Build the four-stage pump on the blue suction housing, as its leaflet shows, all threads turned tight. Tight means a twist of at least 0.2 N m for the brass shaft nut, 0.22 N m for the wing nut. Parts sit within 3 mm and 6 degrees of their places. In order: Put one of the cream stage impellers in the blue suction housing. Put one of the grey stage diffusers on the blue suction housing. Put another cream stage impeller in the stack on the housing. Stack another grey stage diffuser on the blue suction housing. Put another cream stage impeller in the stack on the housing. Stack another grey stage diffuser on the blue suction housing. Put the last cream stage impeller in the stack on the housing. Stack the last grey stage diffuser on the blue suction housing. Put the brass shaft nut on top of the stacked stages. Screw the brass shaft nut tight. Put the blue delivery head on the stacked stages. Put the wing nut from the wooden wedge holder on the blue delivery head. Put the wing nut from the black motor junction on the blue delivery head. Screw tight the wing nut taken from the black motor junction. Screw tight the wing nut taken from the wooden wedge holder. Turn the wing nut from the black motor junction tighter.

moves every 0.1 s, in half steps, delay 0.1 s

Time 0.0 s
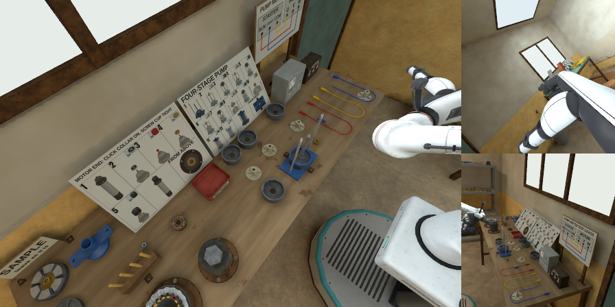C556 R645600377535510593592475469136t521485675i530648677m506649678r482650673l460647646e673563278

hold
Ri499500500m500498500
Ri497500500m500473498r500485502l500497502
Ri494500500m501437479r501441491l502469509
Ri493500499m502423446r502416458l509424494
Rm503444439r503429424l511414454
Rm502477456r501468434l506446433
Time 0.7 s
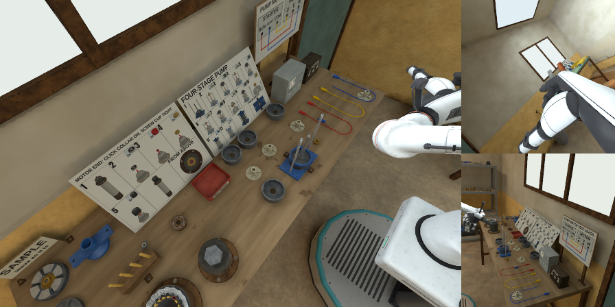C556 R645600377535510593592475469104t521484675i523646677m507573640r484573647l466589650e673563278

Rm501495483r501494465l502485452
Rm500498491r501500492l500502479
Ri499501500m500500494r501500497l501501494
R486504496496496498500t500506501i499496500l501500495
R466508488492490498500t500511501i500490500
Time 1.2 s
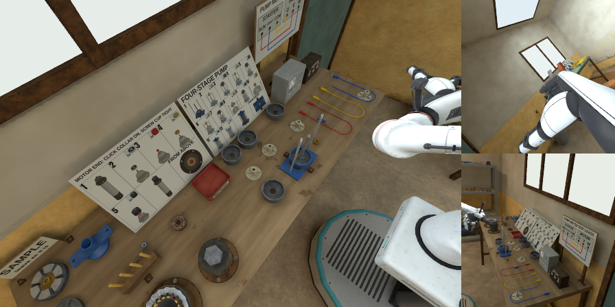C556 R644600377534510593592475469097t521485675i521644678m509562606r486557594l470555587e673563278

R440514481486484498500t500513501i500488500
R422518477482478496500t500513500i500489500
R411522474478474494500t500512500i500488500
R407522472478472496500t500512500i500488500
R407522472478470496500t500513500i500489500
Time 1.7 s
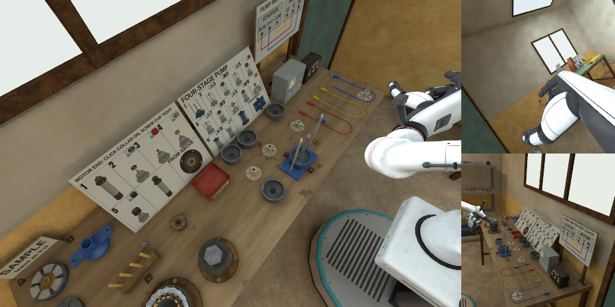C556 R624605371518524595594468490067t522505677i521624678m509562606r486557594l470555585e672563280

R408522475477470493500t500512500i500488500
R406522474476470495500t500511500i500488500
R406520474478472496500t500510500i500488500
R406522474476470495500t500510500i500488500
R406522474476470495500t500510500i500495500
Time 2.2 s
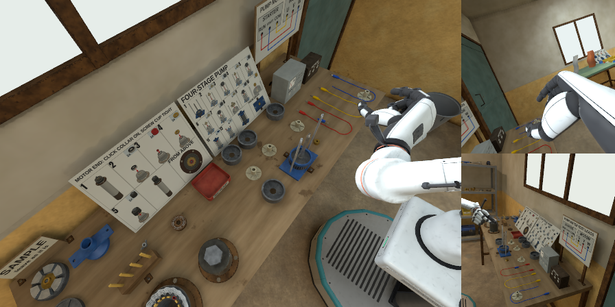C556 R598613364497542591591465519040t522522677i522606678m509562606r486557594l470555585e667562283

R406520474476470495500t500510500i500495500
R404520475476468495500t500503500i500494499m500500499
R407522476475470497500t501512497i502482496m500500496r500501497l500501497
R407522476475470497500t500502500i500499500m500500501r500501500l500501500
R405520476478470496500t500508499i500495499m500500499r500500499l500500499
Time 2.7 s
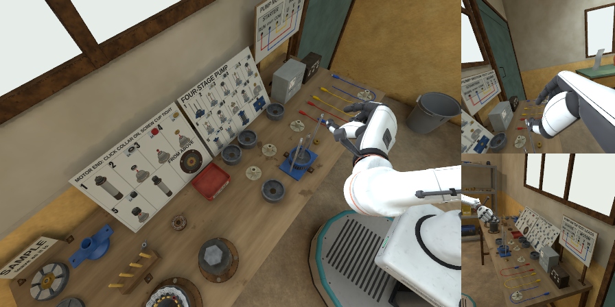C556 R571620357479561576581468548019t522536675i523591676m509562603r486557592l470556583e659562284

R407520476478470496500t499496502i498509502m500500502r500500502l501500501
R405520477475470497500m500500501
R405520477475468497500i499506501
R405522477478468496500t500499500
R406526478478470496500
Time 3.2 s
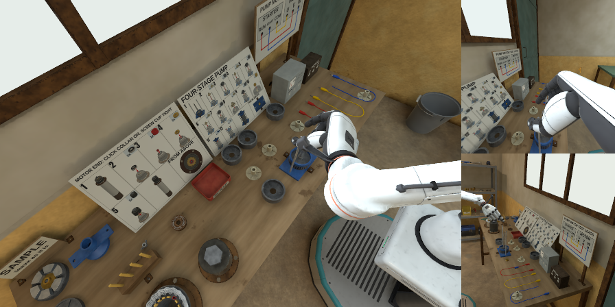C556 R544628349466576555565477573025t521534677i521599678m509562606r486557594l470556584e650563284

R412536481478470496500
R418548481478470496500
R430562485479472497500
R439578489482474496500
R457588493486478496500
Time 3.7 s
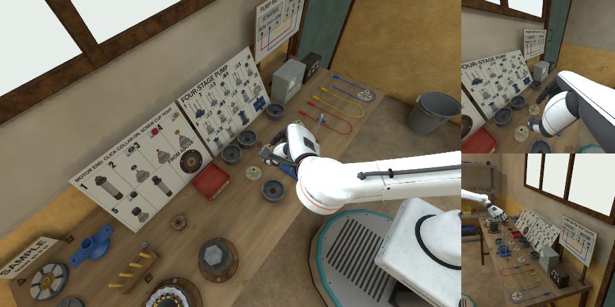C556 R521642343460587529544490589025t521534677i521599678m509562606r486557594l470556584e638566285

R473592496489482495500
R487584499493486497500
R497568501495490497500
R504540502
R504514502
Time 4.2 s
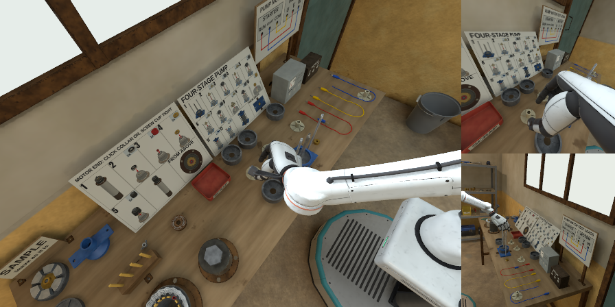C556 R516664341462591518532495595025t521534677i521599678m509562606r486557594l470556584e629569287

hold
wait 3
R504496502
R505496503
hold
hold
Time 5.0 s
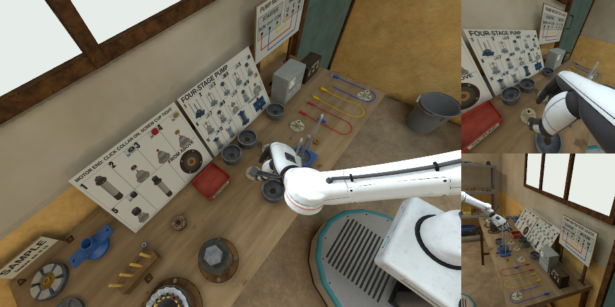C556 R516665341461591518532495595025t521534677i521599678m509562606r486557594l470556584e629569287

R501500503
R498518514499502497500
R493540530498504495500
R488562545498504495500
R486572549498506495500
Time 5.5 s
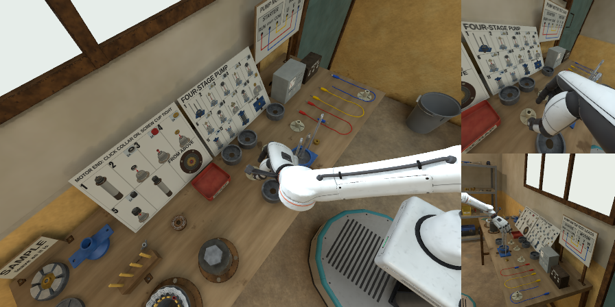C556 R515671346464592517533495594025t521534677i521599678m509562606r486557594l470556584e626571288

R490568540498506495500
R494560526t500504500i500497500
R499550513t500509500i500492500
R503542504500500500500t500513500i500488500
R503524499t500512500i501488500
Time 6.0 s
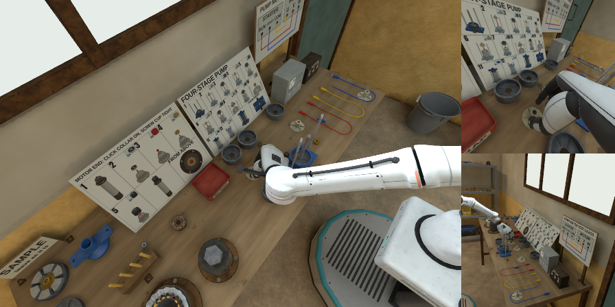C556 R513688353468593517536495593017t521540677i522594678m509562605r486557594l470556584e614578293

Rt500511500i501488500
Rt500504499i500495499m500500499r500500499
Rt501510496i502488496m500500496r500500496l500500497
Rt502518493i503482493m500499495l501500496
Rt502519493i503482493m500500495r500500496
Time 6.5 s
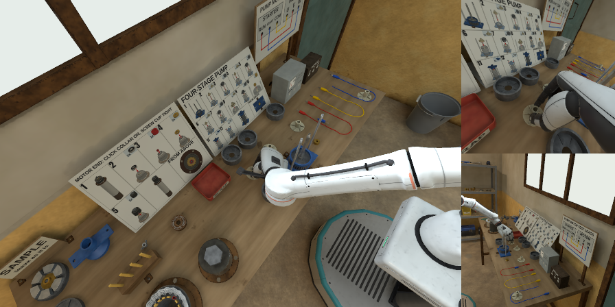C556 R513691353468593517536495593005t521547677i522585678m509562603r486557591l470556583e612579293

Rt502521494i503481494m500500495r500500496l501501496
Rm500500496r500500496
Ri503481494m500500496r500501496l500501497
Rm500500496r500501496l500501497
R504492502
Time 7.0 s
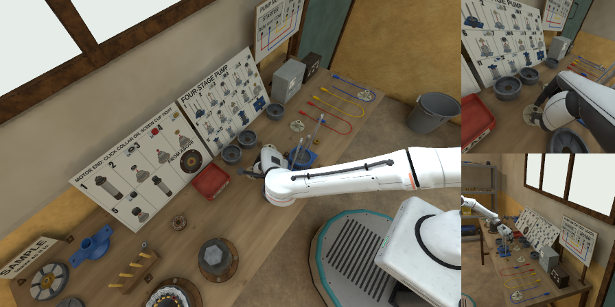C556 R513691353468593517536495593004t521548677i522585678m509562596r486557585l470557577e612579293

R504470502m500500496r499501496l500501497
R502444501m500500496l500501497
R503416499
R503398499m500501497r500502498l500501498
R504390500
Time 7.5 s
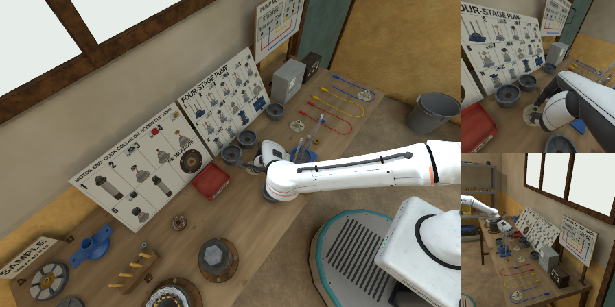C556 R513677353468593517536495593004t521548677i522585678m509562591r486558581l469559573e617576292

R504388502
R504386502
R504390500
R511390501
R522394504502502501500
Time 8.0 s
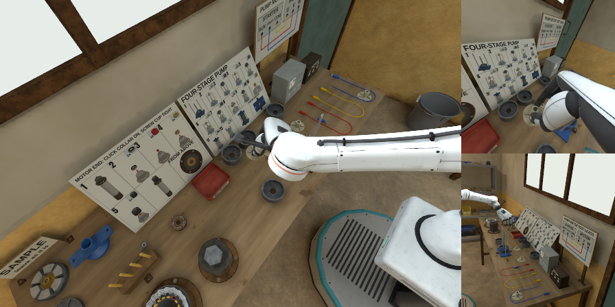C556 R513647353468593517536496593005t521548677i522585678m509563589r486560580l469559572e626571291

R543400511
R563416516
R585438522500502500500
R599462524
R605482525
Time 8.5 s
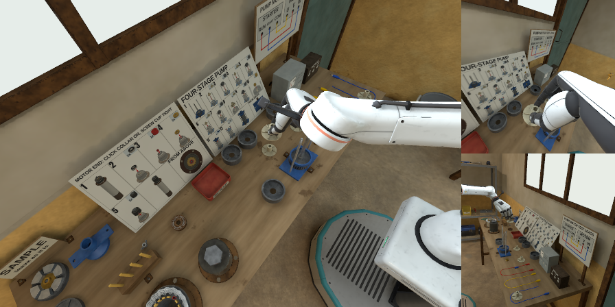C556 R528626357467593518537495593005t521548677i522585678m509563589r486560580l469559572e640566289

R609492527501502498500
R607498526501504498500
R603504524
R580530518
R551558513499504497500
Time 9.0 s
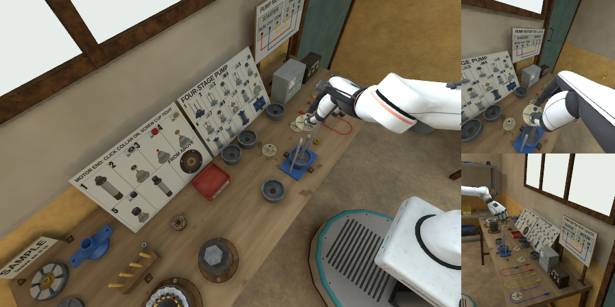C556 R556625364467593518538495592005t521548677i522585678m509563589r486560580l469559572e664562283

R525568507
R507552503
R503528499
R501508498
hold
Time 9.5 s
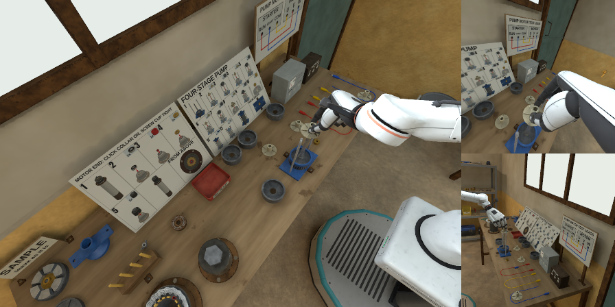C556 R561638365468593518539495592005t521548677i522585678m509563589r486560580l469559572e667562282

hold
hold
hold
R500500500
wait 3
R501500498
R501502494
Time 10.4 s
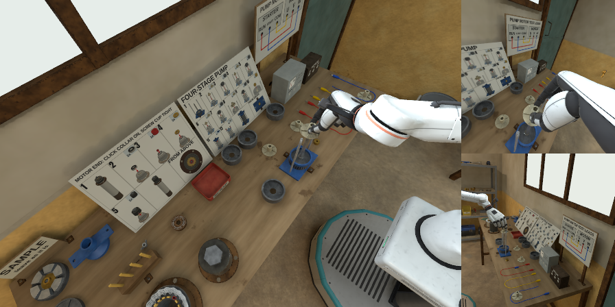C556 R561638365469593518539495592005t521548677i522585678m509563589r486560580l469559572e666562282

R502504492
R502506496
R500510500
R502512501
R502510501
